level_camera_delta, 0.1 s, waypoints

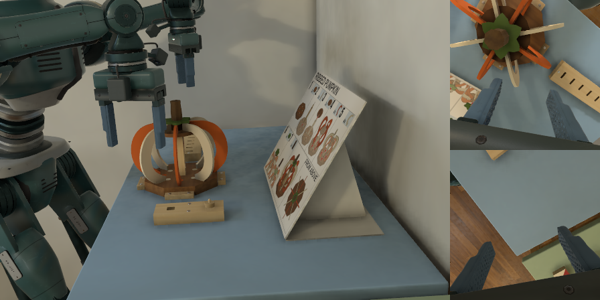R -167 226 829, 0 100 0, 95 0 -31, 82. L -112 198 1286, -1 100 0, -39 0 92, 58. Base. Camera 455, -2 29 96, 100 6 0

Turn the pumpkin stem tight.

R500500500500500500500 L525515570500500499500 B500500500
